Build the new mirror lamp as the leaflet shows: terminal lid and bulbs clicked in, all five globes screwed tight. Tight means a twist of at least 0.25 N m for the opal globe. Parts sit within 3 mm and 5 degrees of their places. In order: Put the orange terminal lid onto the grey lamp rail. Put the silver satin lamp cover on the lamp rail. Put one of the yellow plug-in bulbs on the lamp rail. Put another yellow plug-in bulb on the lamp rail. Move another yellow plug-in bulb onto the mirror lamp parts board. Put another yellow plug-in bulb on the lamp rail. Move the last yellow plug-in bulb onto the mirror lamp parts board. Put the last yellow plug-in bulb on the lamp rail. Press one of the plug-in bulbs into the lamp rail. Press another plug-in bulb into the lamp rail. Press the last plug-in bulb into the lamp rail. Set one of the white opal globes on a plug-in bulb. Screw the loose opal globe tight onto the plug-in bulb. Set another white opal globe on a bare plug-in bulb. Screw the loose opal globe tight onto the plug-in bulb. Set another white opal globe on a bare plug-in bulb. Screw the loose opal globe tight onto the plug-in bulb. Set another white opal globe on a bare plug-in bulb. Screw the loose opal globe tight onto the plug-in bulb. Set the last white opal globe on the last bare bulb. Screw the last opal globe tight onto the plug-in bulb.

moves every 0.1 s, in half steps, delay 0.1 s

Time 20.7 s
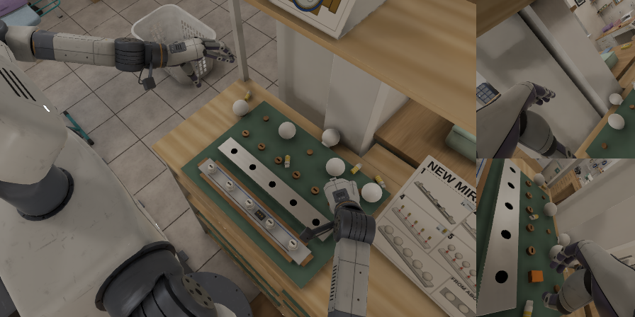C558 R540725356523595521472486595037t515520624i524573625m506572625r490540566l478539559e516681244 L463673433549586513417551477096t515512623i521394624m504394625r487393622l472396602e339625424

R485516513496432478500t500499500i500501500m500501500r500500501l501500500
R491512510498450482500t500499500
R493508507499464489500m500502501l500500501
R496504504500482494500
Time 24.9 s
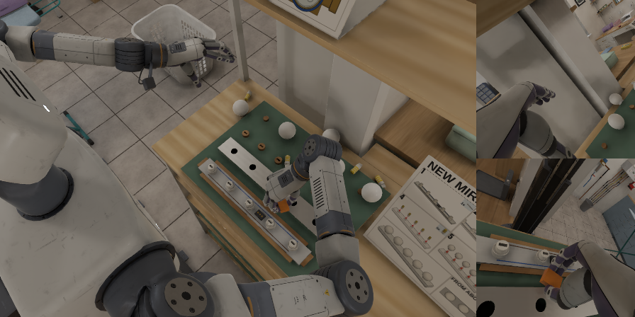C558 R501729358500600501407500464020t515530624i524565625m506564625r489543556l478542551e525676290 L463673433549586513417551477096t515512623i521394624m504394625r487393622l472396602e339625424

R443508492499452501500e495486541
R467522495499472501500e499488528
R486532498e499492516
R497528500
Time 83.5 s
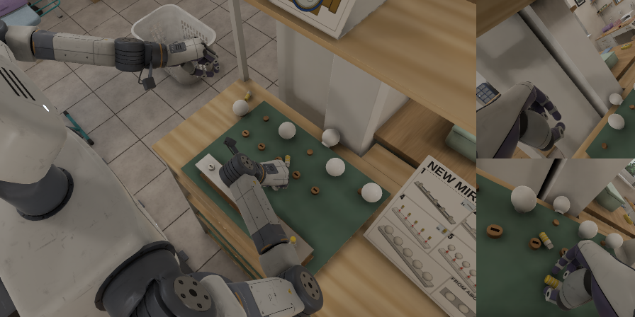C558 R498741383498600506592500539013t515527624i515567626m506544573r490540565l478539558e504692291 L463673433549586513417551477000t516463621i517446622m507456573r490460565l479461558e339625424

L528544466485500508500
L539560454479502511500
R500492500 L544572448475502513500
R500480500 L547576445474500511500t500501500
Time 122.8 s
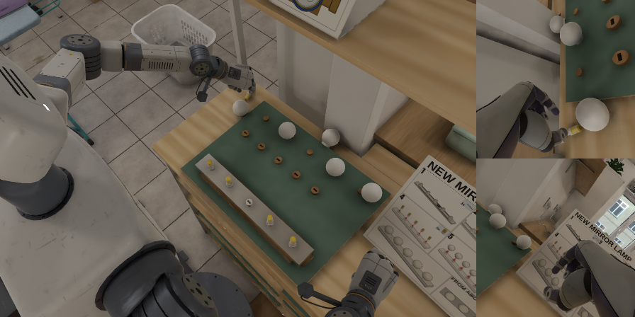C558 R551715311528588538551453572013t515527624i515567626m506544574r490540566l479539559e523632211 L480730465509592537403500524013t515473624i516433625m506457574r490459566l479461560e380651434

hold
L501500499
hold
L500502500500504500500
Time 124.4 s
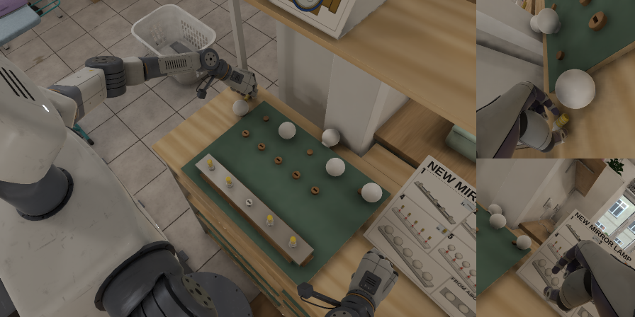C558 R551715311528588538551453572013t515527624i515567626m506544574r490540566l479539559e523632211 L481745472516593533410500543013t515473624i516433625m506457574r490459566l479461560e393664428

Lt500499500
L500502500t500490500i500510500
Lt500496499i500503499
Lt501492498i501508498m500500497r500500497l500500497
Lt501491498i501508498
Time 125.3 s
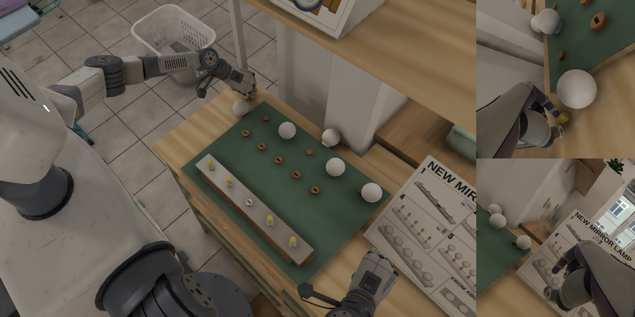C558 R551715311528588538551453572013t515527624i515567626m506544574r490540566l479539559e523632211 L481743472516593533410500543002t515465624i516440625m506457570r490460562l479460556e392663428

L500462500500502500500t501494498i501506498m500500497r500499498l500500498
L500464500l500499498
L500476500
hold
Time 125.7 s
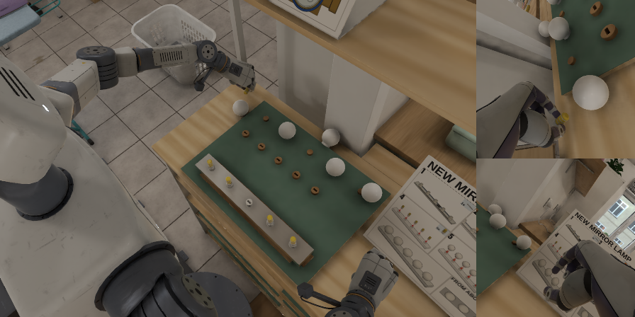C558 R551715311528588538551453572013t515527624i515567626m506544574r490540566l479539559e523632211 L481735472516593533410500544003t515466624i516440625m507456567r490459559l479460554e389657431

L500498500
hold
hold
L505496486500492500500
L508490461499480501500
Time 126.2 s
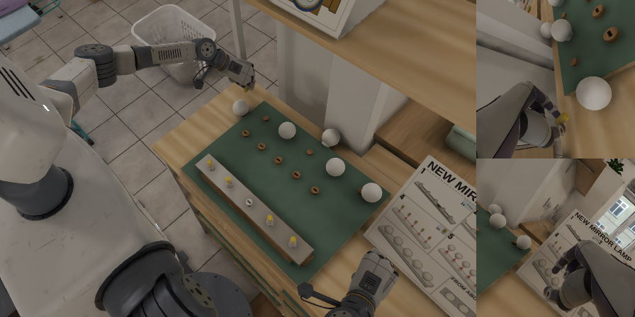C558 R551715311528588538551453572013t515527624i515567626m506544574r490540566l479539559e523632211 L481734472516593533410500544003t515466624i516440625m507456567r490459559l479459553e388657431

L511488443499474501500
L511488434500474500500t500493498i501507498m500499499
L511490434499474499500t500492498i501508498r500499499e485494502
L512490433499472499500t500491497i501509497m500499498r500499498l500500499e487516494
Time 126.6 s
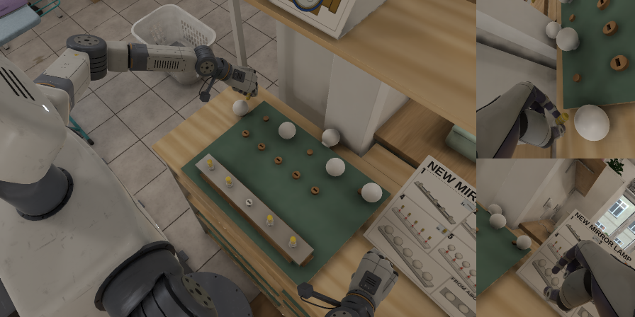C558 R551715311528588538551453572013t515527624i515567626m506544574r490540566l479539559e523632211 L483731460510593535404500527003t515466624i516440625m507456566r490459559l479459553e384651434

L515494421497470500500t501489497i502510497m500500498e489536485
L519494407499468499500t501490497m500500498r499499498l500499498e499548477
L520496397500466500500t502489497i502511497
L523498394500468500500t501491497i501510497
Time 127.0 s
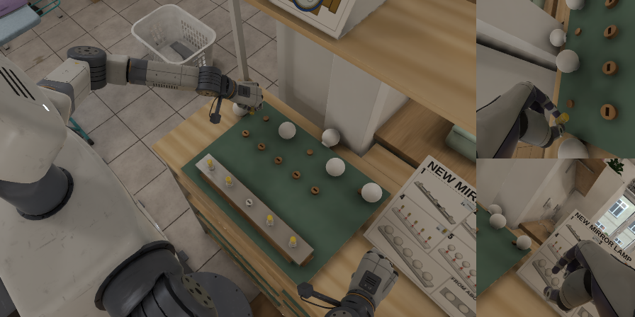C558 R551714311528588538551453572013t515527624i515567626m506544574r490540566l479539559e523632211 L485730442502594535400500506002t514465624i516440625m507455564r490457557l478458552e382657431

L523500391500468500500t502489497i501511496m500500499
L523500388500468500500t502488497i502512496
L523502388499468499500t502487496
L521504387499468499500i502512496e561556453
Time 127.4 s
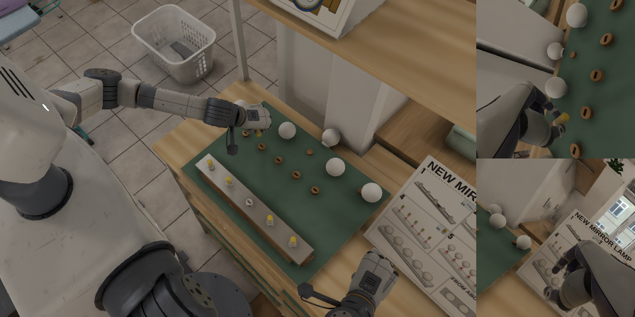C558 R551715311528588538551453572013t515527624i515567626m506544574r490540566l479539559e523632211 L490730419494594534402500483002t515465624i516441625m507455563r490457556l478458551e388670423

L521508390499466501500
L522514393500466503500r500500499
L519520399499466501500
L517520410500468500500
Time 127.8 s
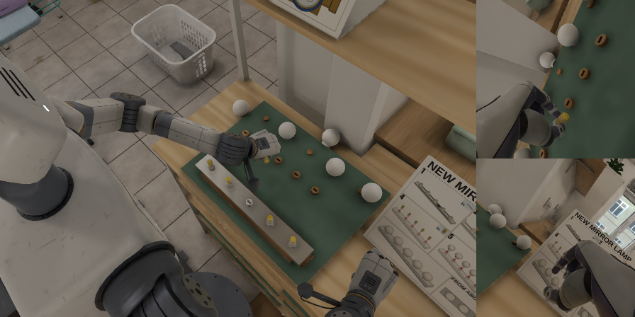C558 R551715311528588538551453572013t515527624i515567626m506544574r490540566l479539559e523632211 L494732396486594530409500459002t515465624i516441625m507455563r490457556l478458551e401682411

L512520436500476500500t501489497i501511496
L507522463500484500500t501493498i501507498
L503522484t501495498i501506498r500500501
L500522494m500500502l500501501
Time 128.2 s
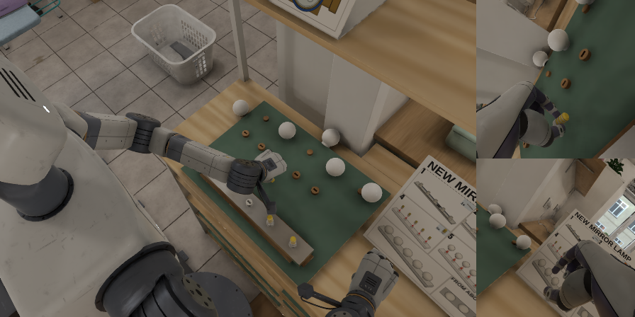C558 R551715311528588538551453572013t515527624i515567626m506544574r490540566l479539559e523632211 L496736384482594528417500445003t515465624i516441625m507455563r490457556l478458551e410690399

L499524499r500500502l501501502e503500497
L500522500m500500502
L501514501500500500500
hold
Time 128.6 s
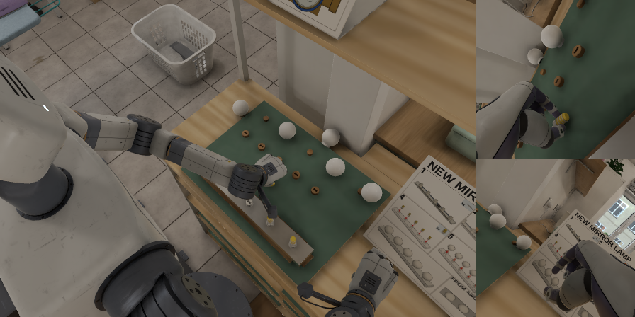C558 R551715311528588538551453572013t515527624i515567626m506544574r490540566l479539559e523632211 L496741384482594528417500445003t515466624i516441625m507456565r490457558l479459553e411690397

hold
Lt501494499i501505499m500500501r500501500
Lt500498500i500502500r500501500
Lt500501500i500499500m500500499r500499500
Lt500503500i500497500m500500499r500499500
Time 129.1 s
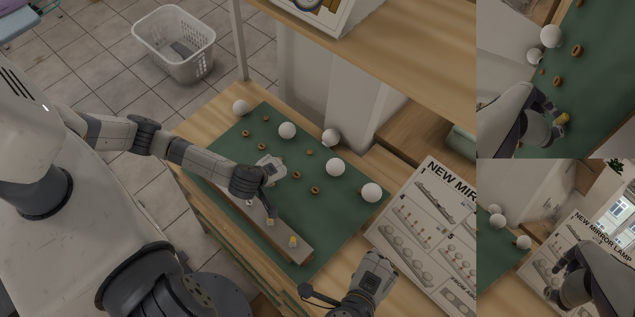C558 R551715311528588538551453572013t515527624i515567626m506544574r490540566l479539559e523632211 L496741384482594528417500445003t515466624i516441625m507456565r490458558l479459553e411690397

Lt500505500i500495500
L500500500t500506500i499493500m500500502r500500502l500501502
Li499492500m500499504r500500503l501502503
Li499494500m499500505r500502505l501502503
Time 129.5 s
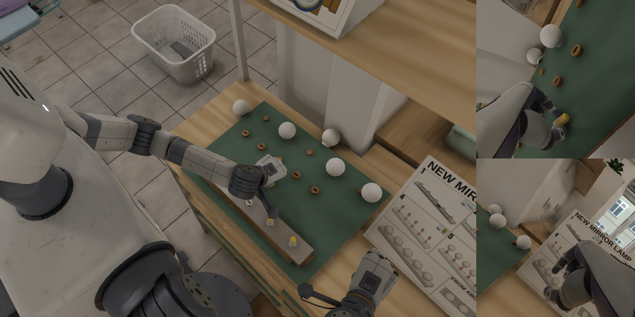C558 R551715311528588538551453572013t515527624i515567626m506544574r490540566l479539559e523632211 L496741384482594528417500445010t515471624i516437625m507456565r490457559l479459553e411690397

R499500501 Lt501500500i500499500r500501503l501502503
R487504518500502506500 Li500501500l500500502
R469508540502504513500 Lm500500502r500500502l500500502
R454512563501506520500 Lm500500502
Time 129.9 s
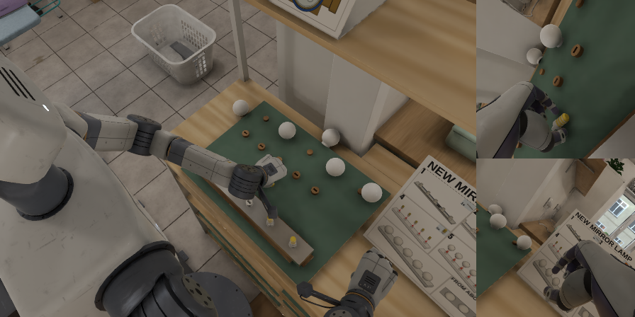C558 R550715313527588538552453571013t515527624i515567626m506544574r490540566l479539559e523633212 L496741384482594528417500445015t515473624i515432625m506456570r490459563l479462557e411690397

R443516578501508525500 L500496500m500500502l500500502
R435518587501510528500 L500484500m500500502r500501501
R434518588503510527500 L497470503m500500502r500501501
R432518590503508527500e512578567 L484460515500500497500m500500502r500501501
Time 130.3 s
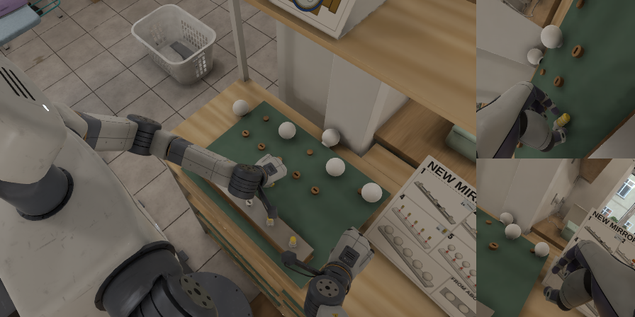C558 R538718328514591538564462567013t515527624i515567626m506544574r490540566l479539559e525647219 L496740383482594528417500445014t515473624i515432625m506456572r490459565l479461559e411690397

R435518587501508528500e509572573 L463460532500502492500
R434518588501510528500e502574578 L439466553499504483500m500500501
R431518588501510528500e496574582 L421472569498504479500
R431518588503508527500e491568584 L413474578499504477500
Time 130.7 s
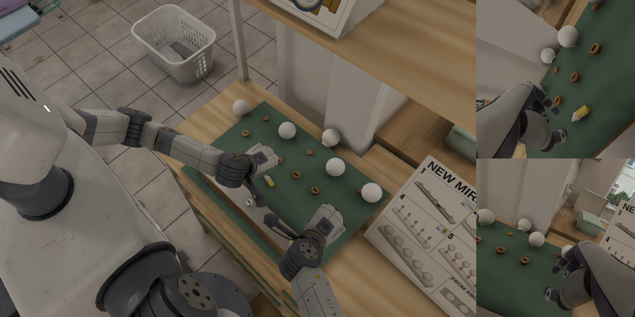C558 R524722347497592540574475562013t515527624i515567626m506544574r490540566l479539559e526663234 L489732390488595528416505446014t515473624i515432625m506456573r490460566l479461559e401688405

R435518587503508527500e484562586 L412474577499506477500
R438518584503510527500e480558585 L413474575499506477500
R440516581503510527500e474552582 L413474575499504477500
R449514565502508521500e476540565 L413476575499504477500
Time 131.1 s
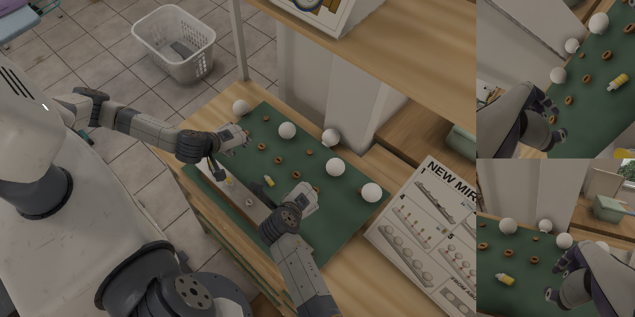C558 R509726366481589542582490557013t515527624i515567626m506544574r490540566l479539559e523677252 L471726406506596527416519449014t515473624i515432625m506456574r490460566l479461559e372677417

R463510547501504514500 L413476575499506477500
R480506525500502508500 L413474575500506476500
L416474575500506476500
L417476573499506477500
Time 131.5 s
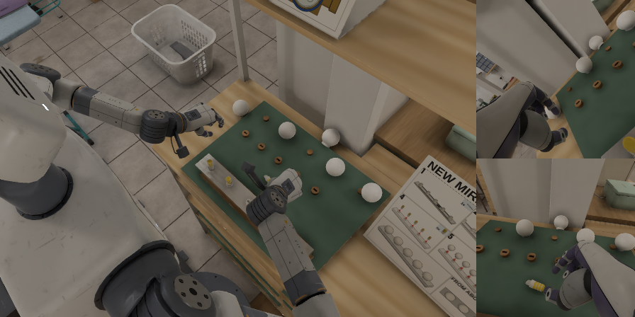C558 R500728376473586544584500553013t515527624i515567626m506544574r490540566l479539559e520683263 L454720422523594526419533452014t515473624i515432625m506456574r490460566l479461559e347656420

L421478569498504479500
L434482559498504482500
L451488542498504487500
L474494523
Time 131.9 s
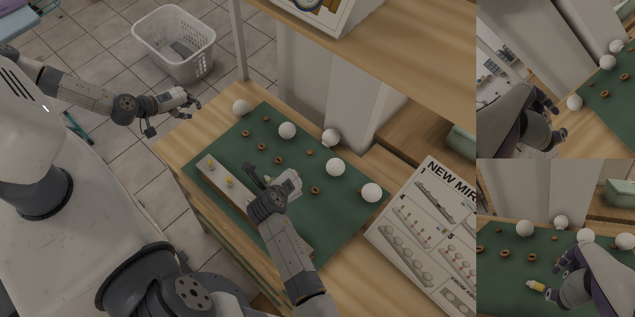C558 R501728376472585544585500553013t515527624i515567626m506544574r490540566l479539559e520683263 L438715436538589524423545455014t515473624i515432625m506456574r490460566l479461559e335634420

L493498507500500497500
hold
hold
R493516507500502500500
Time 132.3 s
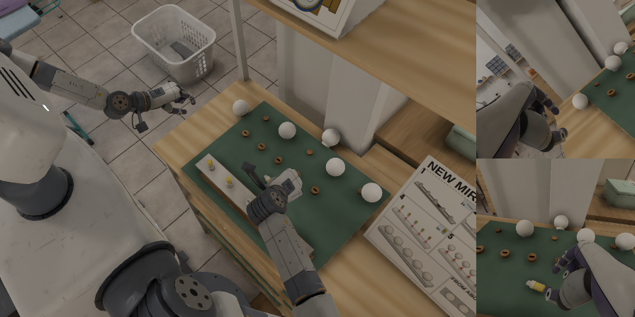C558 R501728376472586544585500553013t515527624i515567626m506544574r490540566l479539559e520683263 L435715439541588523424547455014t515473624i515432625m506456574r490460566l479461559e334630420

R487534518
R484542523500502500500
R486538522
R488532516500502500500
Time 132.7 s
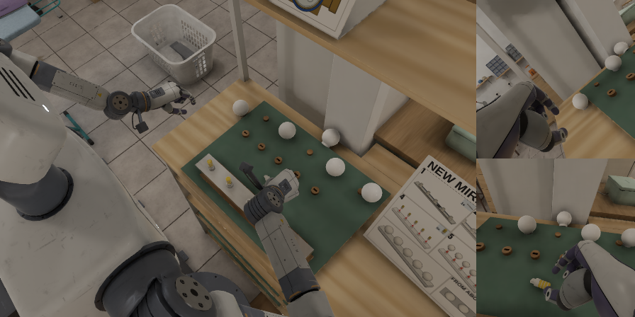C558 R499734379473585544585500553013t515527624i515567626m506544574r490540566l479539559e516687265 L435715439541588523424547455014t515473624i515432625m506456574r490460566l479461559e334630420

R492526512
R493522510
R495518509e494504513
R496512507e498502509
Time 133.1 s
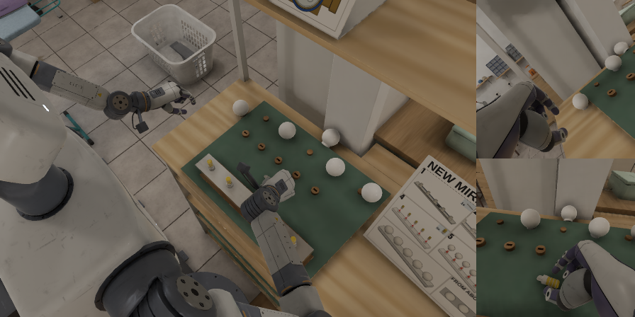C558 R497740382473585544586500552013t515527624i515567626m506544574r490540566l479539559e512690269 L435715439541588523424547455014t515473624i515432625m506456574r490460566l479461559e334630420

Re499500504
hold
hold
Rt499505500i500495500
Rt499510500
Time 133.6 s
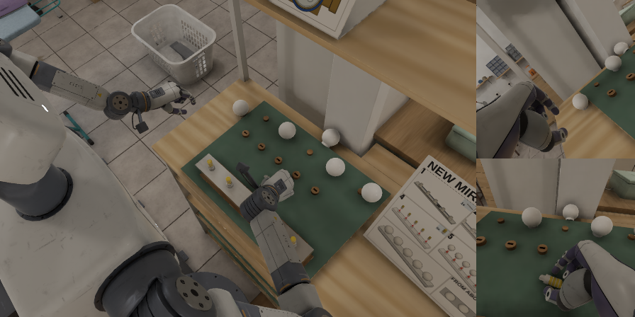C558 R496741383473585545585500552013t515527624i515567626m506544574r490540566l479539559e512690270 L435715439541588523424547455014t515473624i515432625m506456574r490460566l479461559e334630419

R500504500t500507500i501494500
Rt500506500i501494500
Rt499503499i500497499
Rt500509498i501493498m500500499r500500499l500500499
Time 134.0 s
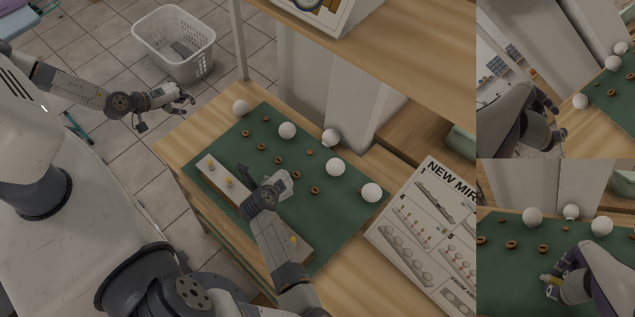C558 R496741383473585544585500552005t515532625i516561626m506544574r490540566l479539559e512690270 L435715439541588523424547455014t515473624i515432625m506456574r490460566l479461559e334630419

Rt501514496i502489496m500500497r500500497l500500497
Rt501516495i502489496
R503502500m500500497r500500497
R503486500m500500497r500500497l501501498
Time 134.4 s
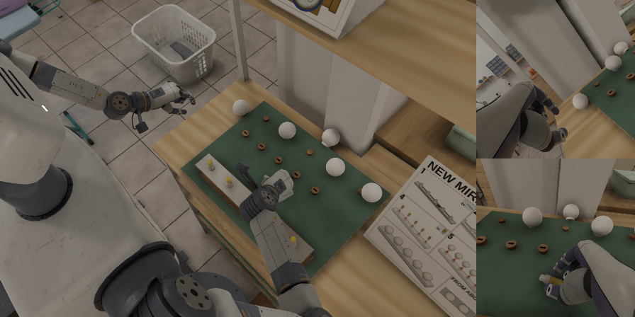C558 R496741383473585544585500552003t516533625i517558625m506544572r491540563l479539557e512690270 L435715439541588523424547455014t515473624i515432625m506456574r490460566l479461559e334630419

R503468500i501489496m500500497l501501498
R500460500t501509498i501492498m500500497r500500497l501501498
R499464499t500506499i500495499m500500497r500500497l500500498
R500478500m500500497r499501498
